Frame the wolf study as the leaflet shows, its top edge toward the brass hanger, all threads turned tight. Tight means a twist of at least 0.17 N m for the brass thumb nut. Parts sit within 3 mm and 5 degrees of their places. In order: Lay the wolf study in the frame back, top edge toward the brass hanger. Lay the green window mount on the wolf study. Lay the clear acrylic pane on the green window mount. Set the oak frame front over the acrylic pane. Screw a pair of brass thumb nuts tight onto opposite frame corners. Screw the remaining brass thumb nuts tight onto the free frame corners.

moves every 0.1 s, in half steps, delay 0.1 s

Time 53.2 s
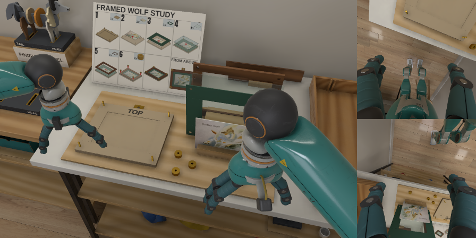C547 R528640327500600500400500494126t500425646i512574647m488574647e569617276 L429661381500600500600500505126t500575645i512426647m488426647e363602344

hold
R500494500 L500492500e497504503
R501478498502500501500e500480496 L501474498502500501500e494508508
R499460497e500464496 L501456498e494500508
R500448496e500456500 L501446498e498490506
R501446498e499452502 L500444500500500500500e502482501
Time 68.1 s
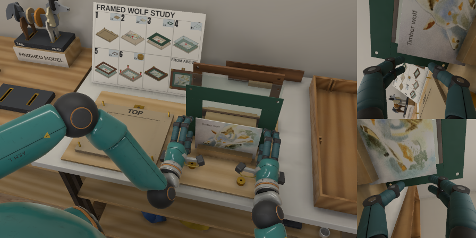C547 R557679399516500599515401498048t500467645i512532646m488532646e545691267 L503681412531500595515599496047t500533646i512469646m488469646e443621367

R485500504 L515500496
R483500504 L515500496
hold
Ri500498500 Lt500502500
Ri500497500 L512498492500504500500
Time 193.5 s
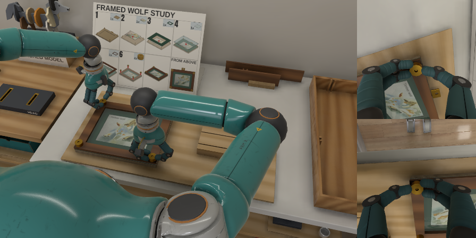C547 R475698397500600500406500535016t500483629i512514630m488517631e546639373 L428699460500600501564499577016t500518629i512486629m488483631e377612413

R499502502502612501500 L503502499497602501500
R498502504500612500500 L503502497499602502500
R498502504500614500500e496512498 L502502496500602500500
R501502503501614498500 L502502496498602499500
R501502503501612498500 L502502496498602499500e500502500
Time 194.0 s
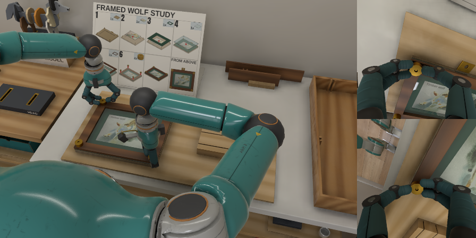C547 R475698397500600500483500599016t500483629i512514630m488517631e545643372 L429699460500600500600500494016t500518629i512486630m488483631e376615414

R501502503500588500500 L502502496500580500500
R502502501500544500500 L501502498500540500500
Li500514492
hold
hold
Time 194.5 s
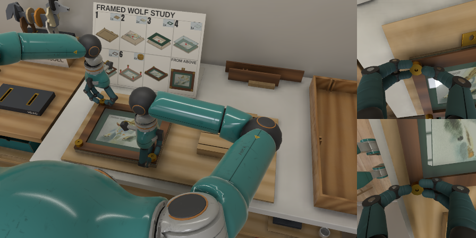C547 R474698398500600500532500595015t500483629i512512630m488517631e544646372 L429699459500600500587500451016t500518629i512485630m488484631e375615414

R502500501
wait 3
R500500500
hold
hold
Lt500486493i500515491m500514491
R502500501500498500500t500511494i500492496m500488494 L500502500500500500500t500490495i500511494m500510494
R502502501500494500500t500503499i500498499m500496499 L500502500500494500500t500497499i500503499m500503499
R504502500500492500500t500499500i500501500m500501500 L500502500500490500500t500501500i500499500m500499500
R504502500500494500500t500498500i500503500m500503500 L500504500500492500500t500502500i500498500m500497500
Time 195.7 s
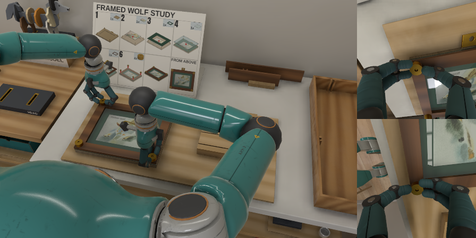C547 R474698398500600500529500596015t500482630i512512630m488517632e544646372 L429698459500600500589500453016t500518629i512485630m488484631e375615414

Rt500496500i500504500m500504500 L500502500t500504500i500496500m500496500
R504496502t500495500i500506500m500505500 L500494500t500505500i500495500m500495500
R504486502t500488500i500518500m500511499 L500484500t500512501i500487501m500488500
R500470500t500485504i500521506m500516505 L500472500t500515505i500483506m500484505
R502460496t500487505m500512504 L498464499
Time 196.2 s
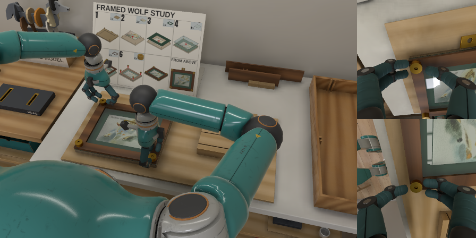C547 R475696398500600500527500596035t500473630i512524630m488526632e544645372 L429697459500600500590500456035t500528630i512476631m488475632e375615414

R506446492i500508504 L493454491t500506503m500492503
R512434483m500502501e515458500 L486452477t500502501
R519424471e528432495 L476448459
R525420463e533428488 L467450445i500499500
R526424459e531444483 L459450433
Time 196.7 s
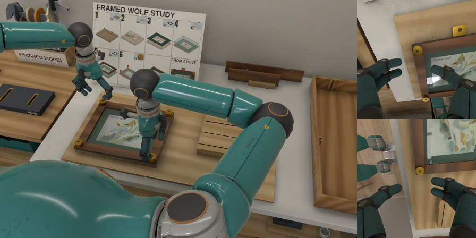C547 R478679393500600500527500596056t500463635i512535636m488536636e548634372 L425684453500600500590500455055t500536634i512465636m488464636e368607411

R525436463499500502500e528446479 L453450426t500501500
R519454476e523446482 L450450422
R511470485e514462488 L452454423
R506486492 L459458433
L465464444
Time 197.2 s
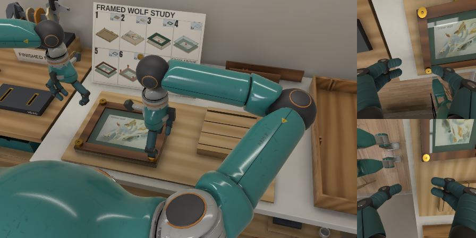C547 R483666385500600500527500596056t500463635i512535636m488536636e555620368 L413671432500600501590500456056t500537635i512464636m488464636e349597400

L476474459
L484484476
L492494488
hold
hold
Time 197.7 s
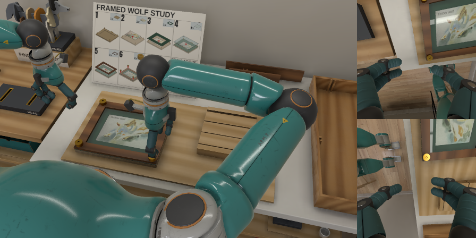C547 R483666385500600500527500596056t500463635i512535636m488536636e555620367 L408666424500600500590500455056t500537635i512464636m488464636e341594393

hold
hold
hold
hold
hold
